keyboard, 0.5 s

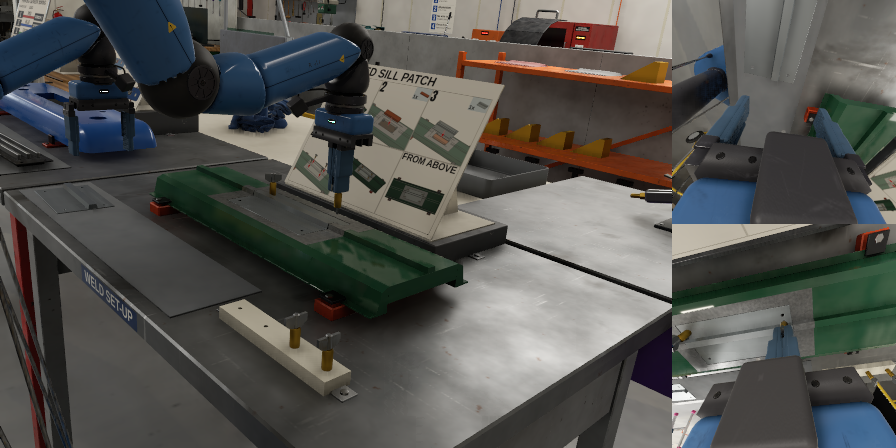R 24 272 1000, 0 100 -1, 66 0 -75, 3. L -434 273 1166, 0 100 0, 76 0 66, 94. Base. Camera 399, 2 32 95, 100 -7 0

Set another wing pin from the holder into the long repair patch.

R> d1 f2 w3 x3
